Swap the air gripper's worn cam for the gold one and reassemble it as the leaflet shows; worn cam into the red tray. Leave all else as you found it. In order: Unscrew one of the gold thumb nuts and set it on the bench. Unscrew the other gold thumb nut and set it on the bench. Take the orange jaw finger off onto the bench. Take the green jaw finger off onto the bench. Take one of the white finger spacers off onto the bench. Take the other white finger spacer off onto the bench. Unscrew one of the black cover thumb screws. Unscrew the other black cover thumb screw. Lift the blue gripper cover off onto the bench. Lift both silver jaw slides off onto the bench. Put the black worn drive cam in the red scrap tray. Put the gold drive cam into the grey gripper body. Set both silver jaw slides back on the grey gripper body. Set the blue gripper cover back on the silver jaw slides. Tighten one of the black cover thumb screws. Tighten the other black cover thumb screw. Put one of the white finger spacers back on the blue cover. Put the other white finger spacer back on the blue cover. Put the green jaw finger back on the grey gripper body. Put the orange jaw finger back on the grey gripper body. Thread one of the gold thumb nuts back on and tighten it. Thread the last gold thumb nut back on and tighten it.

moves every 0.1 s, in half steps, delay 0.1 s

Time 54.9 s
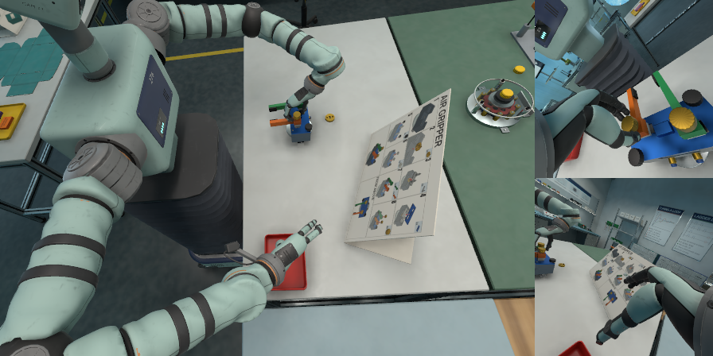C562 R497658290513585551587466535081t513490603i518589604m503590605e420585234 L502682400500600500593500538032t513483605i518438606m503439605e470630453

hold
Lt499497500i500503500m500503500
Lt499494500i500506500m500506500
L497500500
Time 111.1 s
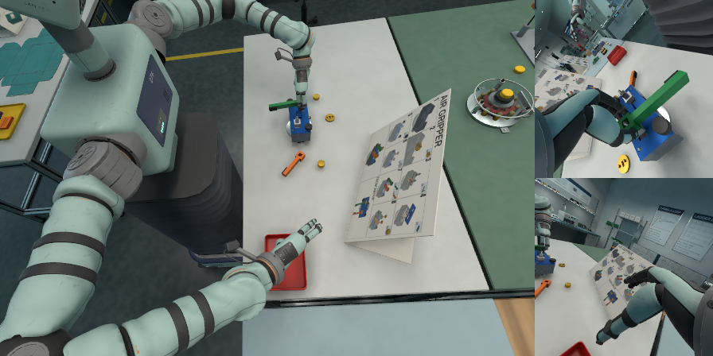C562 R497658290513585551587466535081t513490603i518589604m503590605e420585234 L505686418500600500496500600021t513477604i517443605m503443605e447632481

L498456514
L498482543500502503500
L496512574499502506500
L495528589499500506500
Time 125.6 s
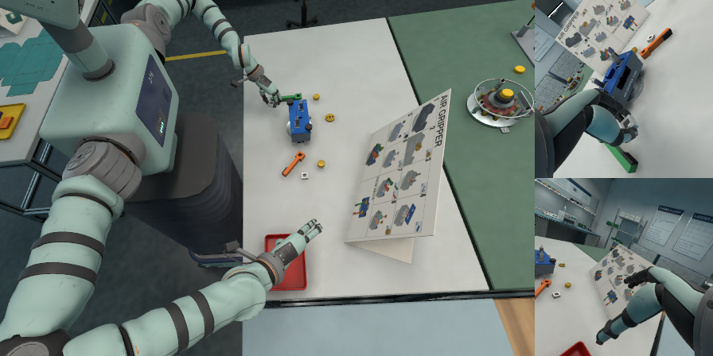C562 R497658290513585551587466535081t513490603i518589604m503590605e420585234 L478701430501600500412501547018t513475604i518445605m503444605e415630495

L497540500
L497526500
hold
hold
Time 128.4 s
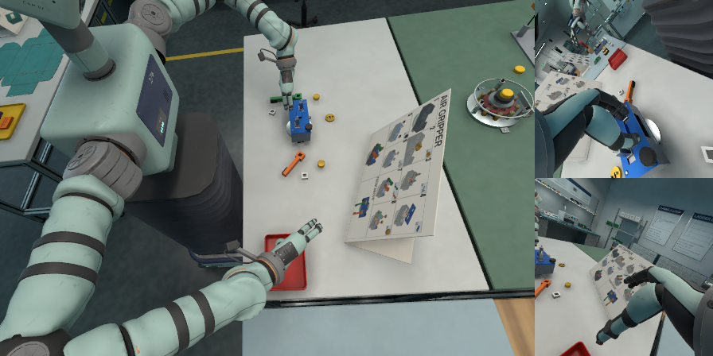C562 R497658291513585551587466535081t513490603i518589604m503590605e420585234 L495681413500600501498499600035t513484604i518436605m503437605e446621485

L543470450500584500500
L543472450500584500500
L541478454502582499500
L535504460502572499500
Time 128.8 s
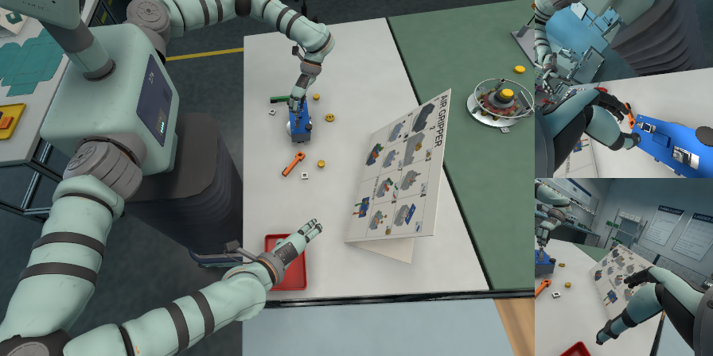C562 R497658290513585551587466535081t513490603i518589604m503590605e420585234 L505675401500600499560501580035t512484604i518436605m503437605e466622464

L527534469502558499500
L514558485502534499500
L502570499
L497560507
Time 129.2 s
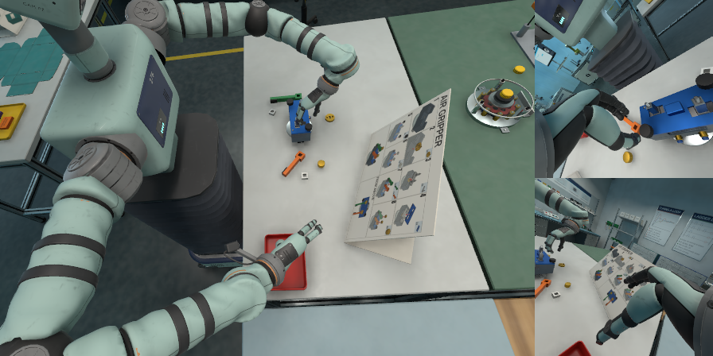C562 R497658290513585551587466535081t513490603i518589604m503590605e420585234 L511682394499600500588501547035t512484604i518436605m503437605e475625443

L497540507
L497520502
hold
hold
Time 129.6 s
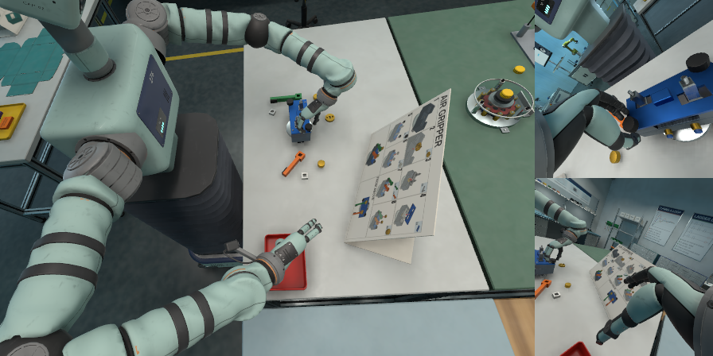C562 R497658290513585551587466535081t513490603i518589604m503590605e420585234 L511692394500600500588500547035t512484604i518436605m503437605e474631440

L497498502
hold
hold
L498496504
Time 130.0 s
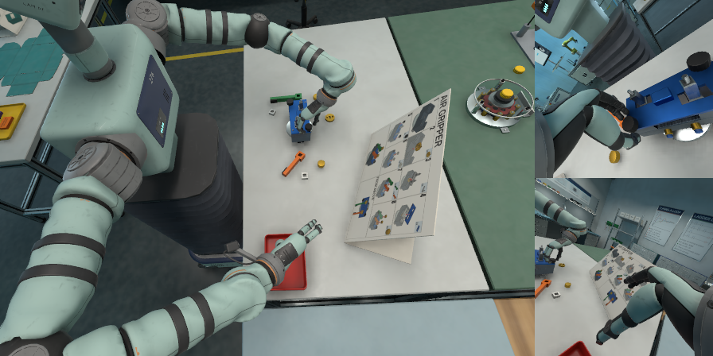C562 R497658290513585551587466535081t513490603i518589604m503590605e420585234 L511692394500600500588500547035t512484604i518436605m503437605e474631440

L498498504
hold
hold
hold
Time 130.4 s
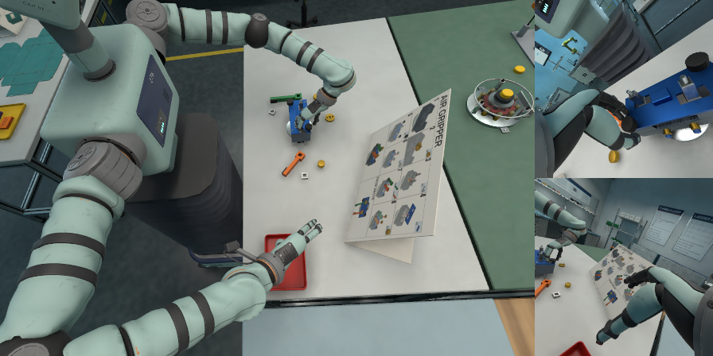C562 R497658290513585551587466535081t513490603i518589604m503590605e420585234 L511692394500600500588500547035t512484604i518436605m503437605e474631440

L497496502t500495500i500505500m500505500
L496496501t500490500i500511500m500511500
Lt500497500i500502500m500501500
Lt501486497i500509498m501504499
Lt503475491i499515495m501506497
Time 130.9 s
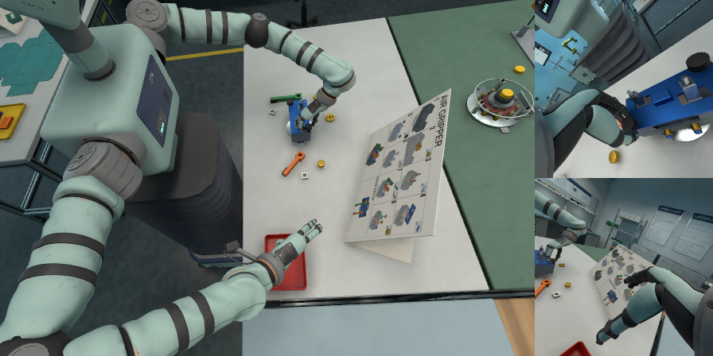C562 R497658290513585551587466535081t513490603i518589604m503590605e420585234 L511692394500600500588500547024t512479604i518443605m503443605e474631440

L497496502499498498500t504469486i499519492m500510496
L496496501499486498500i499518493
L496496501500472500500t504470486i499520492m500509497
L496496501500468500500
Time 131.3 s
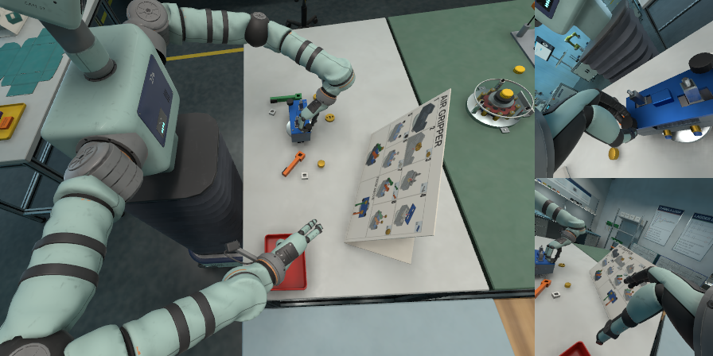C562 R497658290513585551587466535081t513490603i518589604m503590605e420585234 L511692395500600500584500554017t512475603i517445604m503446604e474631442

L496496501500468500500
L497496500500466500500t504470486
L497496500499466498500
L497496500499466498500e488498531
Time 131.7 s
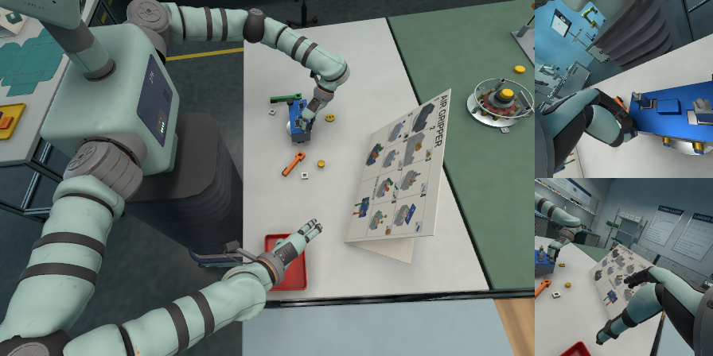C562 R497658290513585551587466535081t513490603i518589604m503590605e420585234 L511692395500600501568499574017t513475604i515445604m503446604e471632448

L497496500500466500500
L497496500498468501500
L497496500497468500500
L497496500500466500500
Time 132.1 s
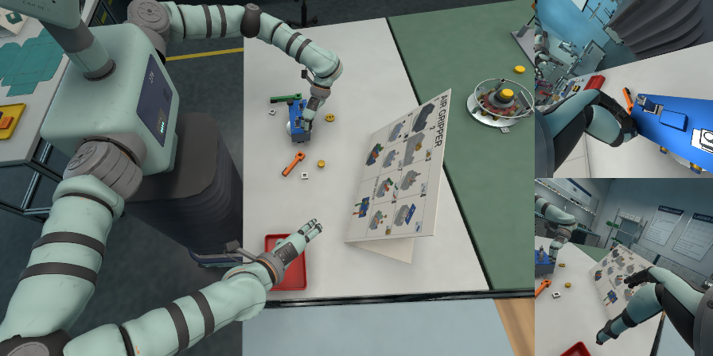C562 R497658290513585551587466535081t513490603i518589604m503590605e420585234 L511692394500600500547500588017t513475604i515445604m503447604e468632455

L497496500500466500500
L497496500499468498500t502469486m501507497
L497496500499470498500
L497496500500480500500
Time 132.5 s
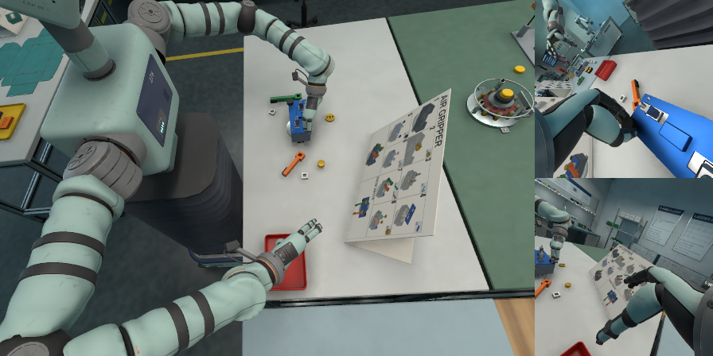C562 R497658290513585551587466535081t513490603i518589604m503590605e420585234 L511692394501600500523499597017t513475604i515445604m503446604e465633461

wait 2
Lt501476491i502517494m500506498
Lt500492498i501506499m500502500
Lt500501500i499499500m500499500
Li499499500m500499500
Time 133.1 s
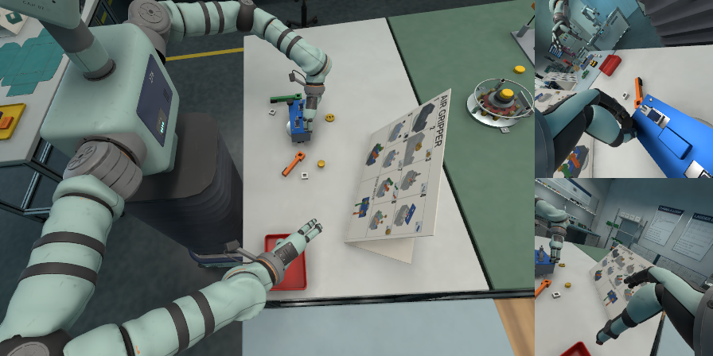C562 R497658290513585551587466535081t513490603i518589604m503590605e420585234 L511692394501600500517500599018t512476604i516445605m503446604e464632463

Lt500501500i499498500m500498500
Lt500501500i499498500m500497500
Lt500506500i500494500m500494500
Lt500510499i502491500m500492500
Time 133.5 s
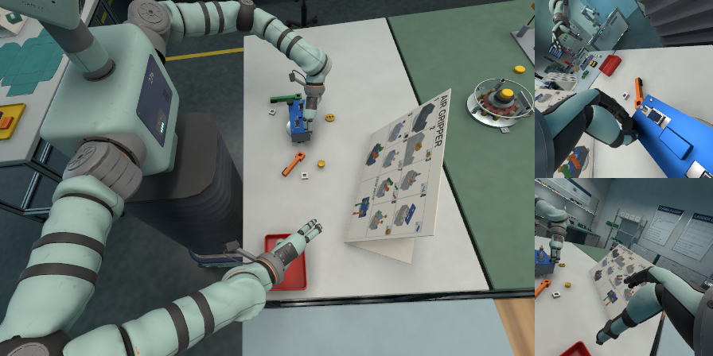C562 R497658290513585551587466535081t513490603i518589604m503590605e420585234 L511692394501600500517499599024t512479604i514442605m503443604e464632463

Lt500508500i503494501m501493501
Lt500504500
L498498501
L497496490i501500500m500499500
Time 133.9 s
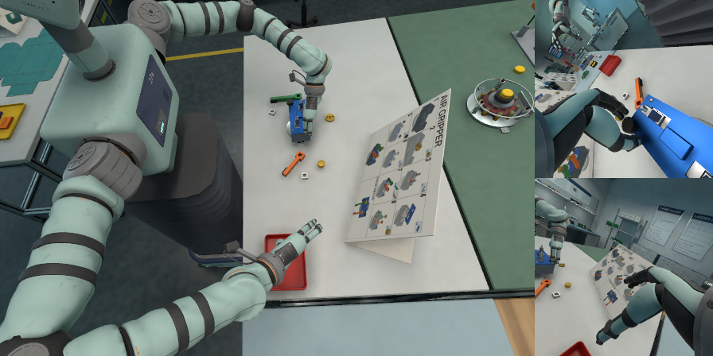C562 R497658290513585551587466535081t513490603i518589604m503590605e420585234 L511692394501600500517499599040t512488604i517435606m504435605e464632463

L493496480
L486496483
L477496489
L477498485t502496501
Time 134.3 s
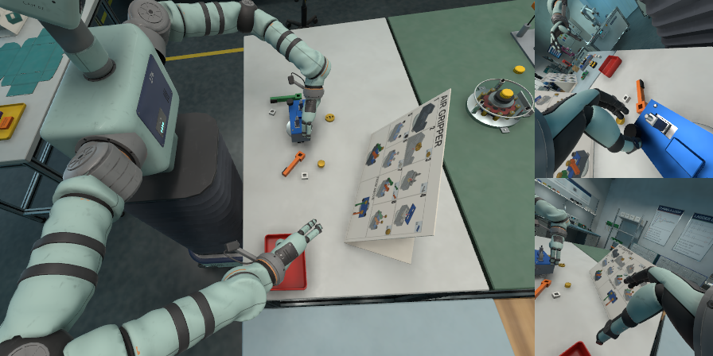C562 R497658290513585551587466535081t513490603i518589604m503590605e420585234 L509691391501600501517499599044t511491604i518435606m504435605e464632462

L481498479t503493501
L490496475t502491500
L500496473t501490500
L511496475t499491499
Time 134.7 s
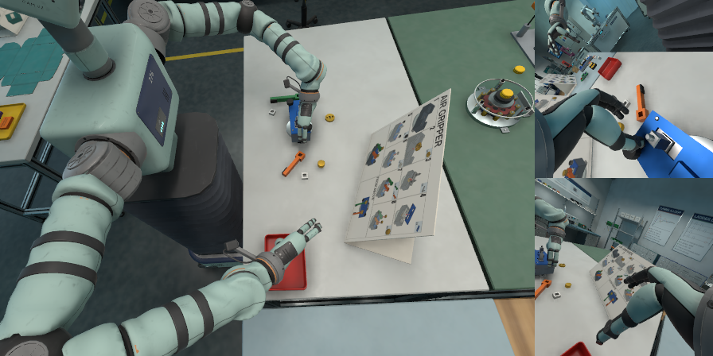C562 R497658291513585551587466535081t513490603i518589604m503590605e420585234 L506691387501600501517499599043t516490605i518435606m504435605e464633461

L520496483t497493499
L521498495t496497499
L520498508t498502500
L516496516t499504501
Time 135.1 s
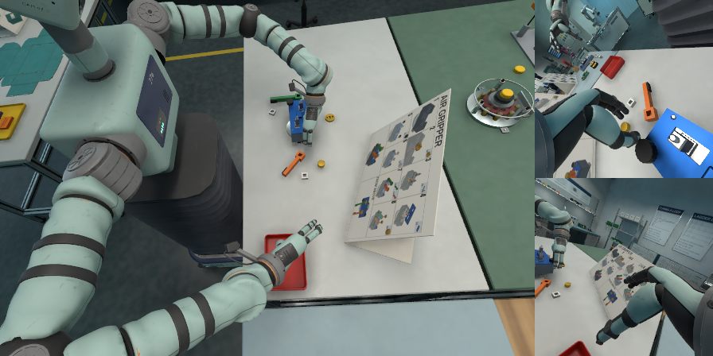C562 R497658290513585551587466535081t513490603i518589604m503590605e420585234 L511692384500600501517499599035t513482604i518435606m504435605e467633457

L512496524t500506501
L504498529t500508501
L495500531t501509501e493494517
L484500526t503510501
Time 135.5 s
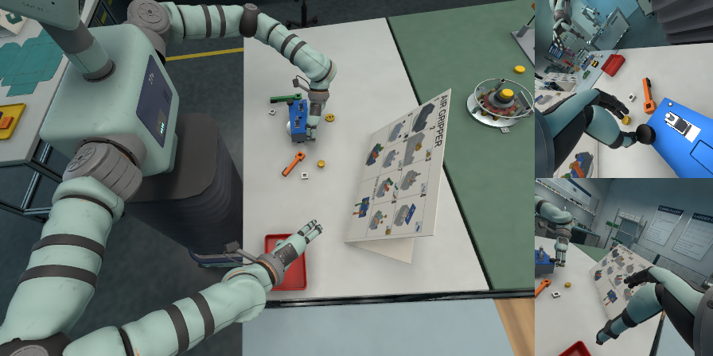C562 R497658290513585551587466535081t513490603i518589604m503590605e420585234 L513691388501600500517500598035t510482604i518435606m504435605e467633457

L476498522t504509500
L473498510t506506500
L473496497t506501500
L478496486t502497500
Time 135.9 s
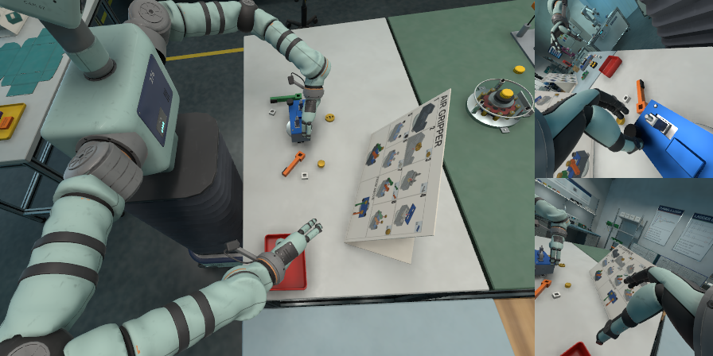C562 R497658291513585551587466535081t513490603i518589604m503590605e420585234 L509691391501600500517499599045t513493605i518435606m504435605e464632462

L483498480t499495500
L494498477t498495500
L503498476t498494500
L509498479t496493500
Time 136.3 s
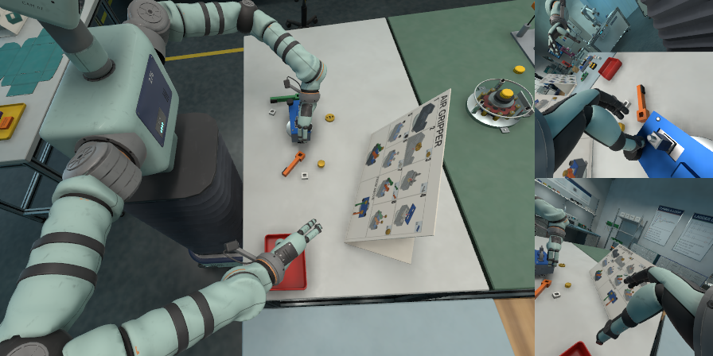C562 R497658290513585551587466535081t513490603i518589604m503590605e420585234 L507691386501600501517499599044t516492605i518435606m504435605e465632461

L518496484t494493499
L524496495t493496499
L523498505t494499499
L519498516t496502500
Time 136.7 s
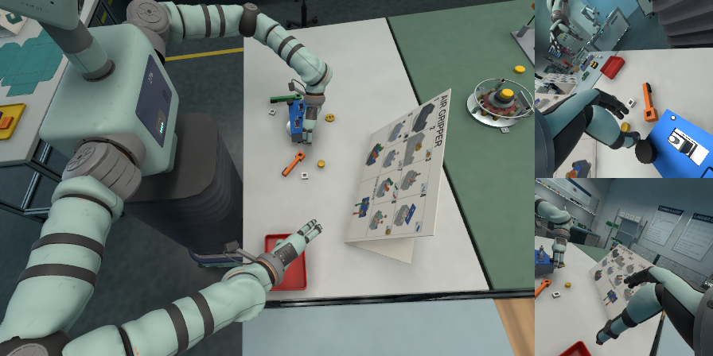C562 R497658290513585551587466535081t513490603i518589604m503590605e420585234 L511691384501600501517499599035t512482604i518435606m504435605e467633457

L512498524t498503500
L501496526t501504501
L492496527t503504501
L486498525t504505501
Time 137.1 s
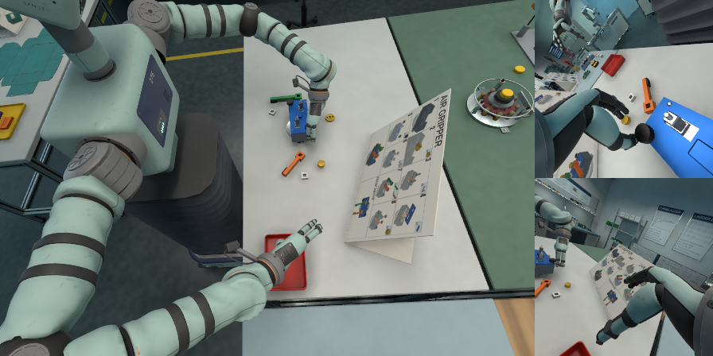C562 R497658290513585551587466535081t513490603i518589604m503590605e420585234 L513691388501600500517500599036t508484604i518435606m504435605e467633457

L478498518t505505501
L473498507t507503500
L472498498t508500500
L474498487t507498500
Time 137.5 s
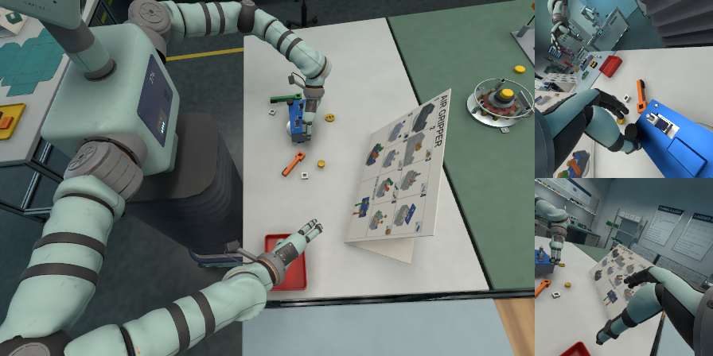C562 R497658290513585551587466535081t513490603i518589604m503590605e420585234 L510691391501600501517499598045t510492604i518435606m504435605e464632462

L481496479t505495500
L493496476t502495500
L501498474t499496500
L511498480t498497500
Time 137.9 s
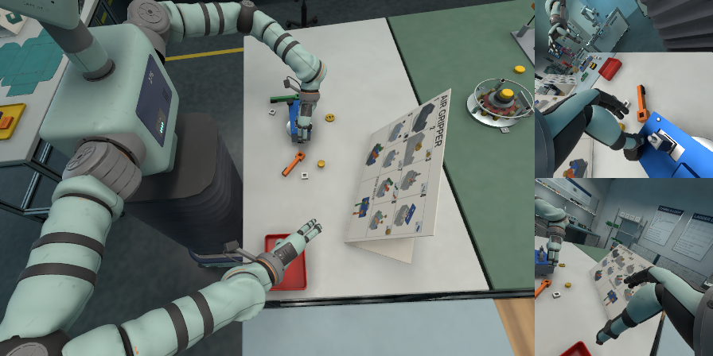C562 R497658290513585551587466535081t513490603i518589604m503590605e420585234 L507691386501600501517499599041t517488605i518435606m504435605e464633461

L518496487t496498500
L521496495t495500500
L522498507t494501500
L518498519t495503500
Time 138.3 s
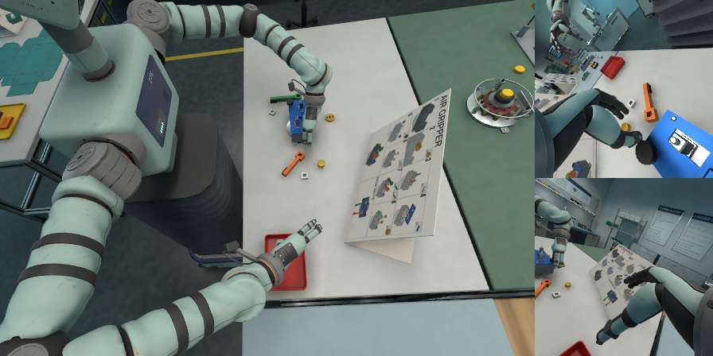C562 R497658290513585551587466535081t513490603i518589604m503590605e420585234 L511691383501600501517499599036t515483604i518435606m504435605e467633457

L513498525t496505500
L504500529t498507500e497496510
L495500531t500508500e493494517
L485498528t502508501e489496520
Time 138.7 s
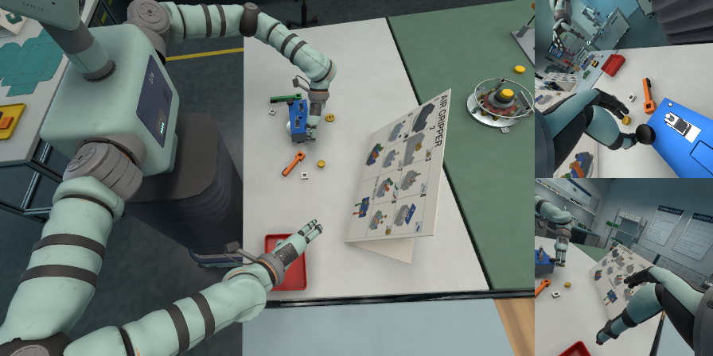C562 R497658290513585551587466535081t513490603i518589604m503590605e420585234 L513691388501600500517499599036t509483604i518435606m504435605e467633457

L477498519t503506501e488498521
L473496507t505503501
L473496497t505500500
L478496486t504498500
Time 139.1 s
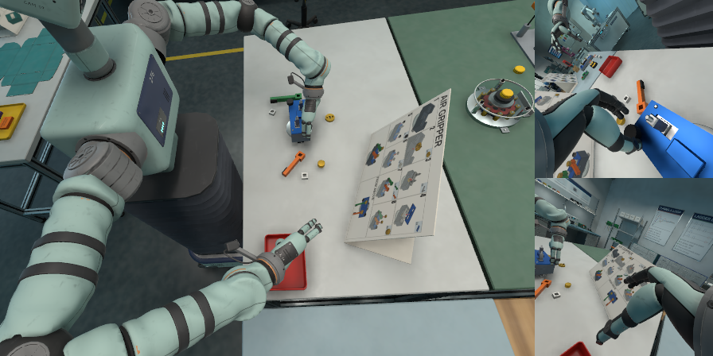C562 R497658291513585551587466535081t513490603i518589604m503590605e420585234 L509691391501600500517499599045t511492605i518435606m504435605e464632462

L483498480t503496500
L493498476t502495500
L501498474t500494500
L511498480t498494500
